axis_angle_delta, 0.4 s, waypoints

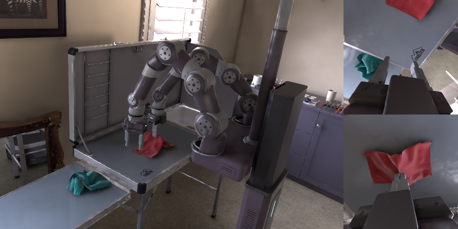R 459 -7 873, 0 0 -100, 3 100 0, 2. L 414 213 910, 0 -1 -100, -96 -27 1, 56. Base. Camera -389 1166 1580, 51 -78 -37, -81 -58 11

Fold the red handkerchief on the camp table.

right position: 0.0 0.0 1.0; rotation: -0.71 0.67 0.20 0.3; gripper: 0.0
left position: 0.0 0.0 0.0; rotation: 0.14 0.00 -0.99 0.9
base: 0.0 0.0 0.0
